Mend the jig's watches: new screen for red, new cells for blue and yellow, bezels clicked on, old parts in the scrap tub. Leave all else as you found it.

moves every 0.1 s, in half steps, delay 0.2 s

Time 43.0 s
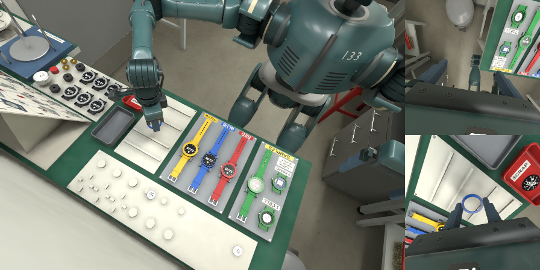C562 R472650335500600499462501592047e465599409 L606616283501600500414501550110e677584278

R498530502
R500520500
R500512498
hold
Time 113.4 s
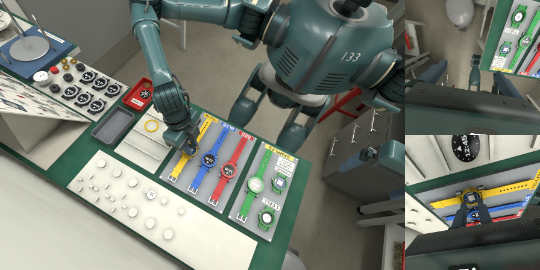C562 R505652314530594484547500588024e466590394 L606616283501600500414501550110e677585278

R500508502
R500508500
R500508500
R500508500
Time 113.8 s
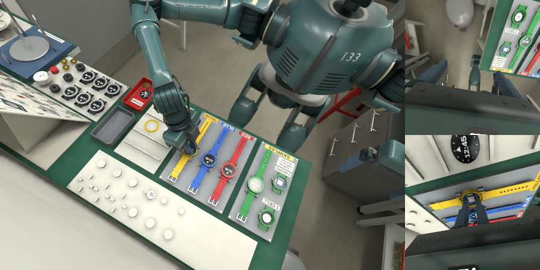C562 R505653314530594484547500588016e466591394 L606616283501600500414501550110e677585278

R500506500
hold
R500502500500500500495
hold
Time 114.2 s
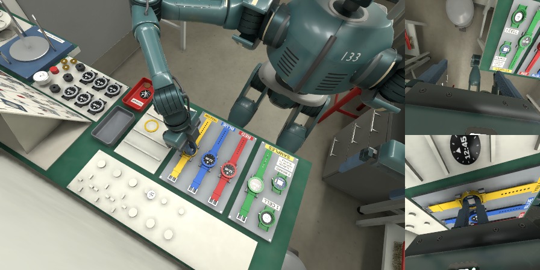C562 R505655314530594484547500588016e466591394 L606616283501600500414501550110e677585278

R500502500
R500502500500500498497
hold
R500502500500500500500
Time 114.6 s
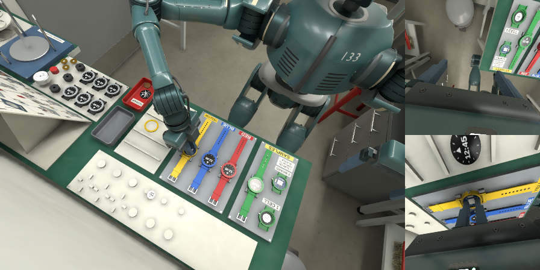C562 R505655314530594484547500588013e466591394 L606616283501600500414501550110e677585278

R500500500
R500488500
R500474502
R495466512
R490466527
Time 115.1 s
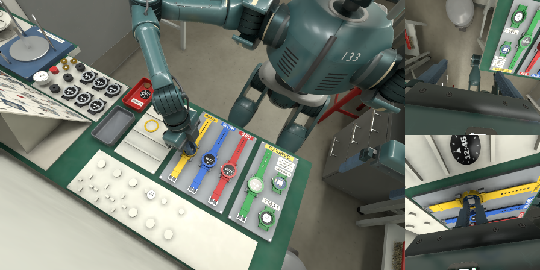C562 R505654314530594484547500588013e466591394 L606616283501600500414501550110e677585278

R484474547
R478482564
R473492580
R470504584
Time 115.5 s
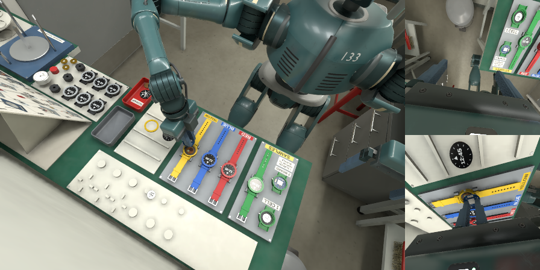C562 R502647320530594484547500588013e466590401 L606616283501600500414501550110e677585278

R473518574
R481528561
R488534539
R492536519
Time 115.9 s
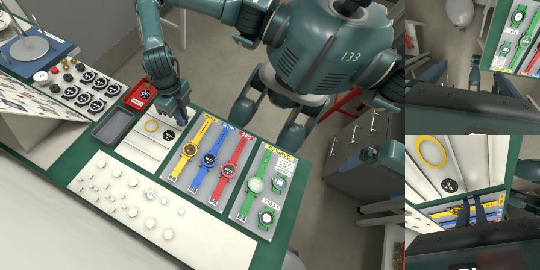C562 R496648337530594483547501588013e467593420 L606616283501600500414501550110e677585278

R497532506
R500528502e500498496
R500520500
R500510498
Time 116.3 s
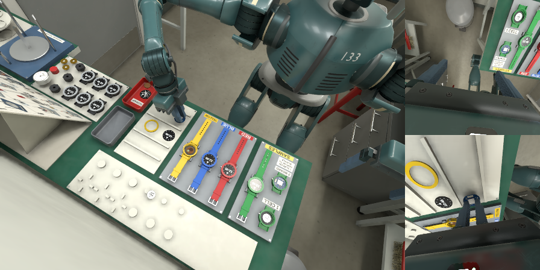C562 R495655343530594484547500588013e468596426 L606616283501600500414501550110e677585278

R500506500
R500502500500500500507
hold
hold
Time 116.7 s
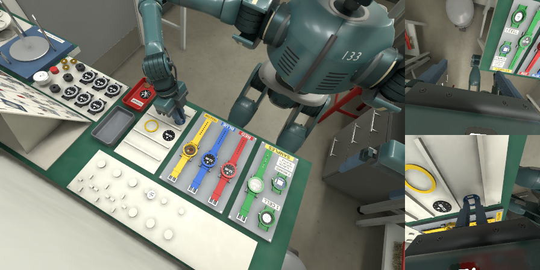C562 R495658343530594484547500588013e468595425 L606616283501600500414501550110e677585278

hold
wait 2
R498482500
R500464498500500502534
R501460494499492510500
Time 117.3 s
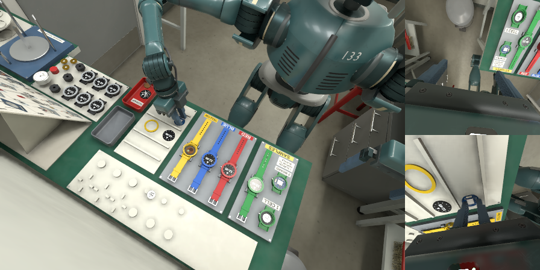C562 R495658343530594484547500588020e468596425 L606616283501600500414501550110e677585278

R501468486500484520500
R504476474499476532500
R507478463498470540500
R510484455500466544500
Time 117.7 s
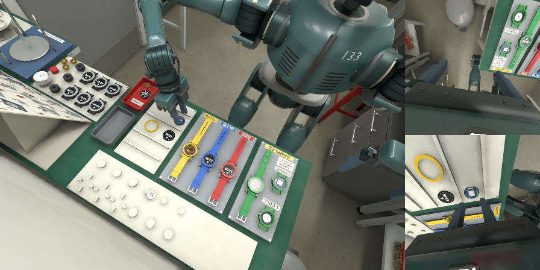C562 R495650341524596485541504591040e468594423 L606616283501600500414501550110e677585278

R508490453500464544500e495466415
R510492453498464546500
R510492453498464546500
R512498453498464546500
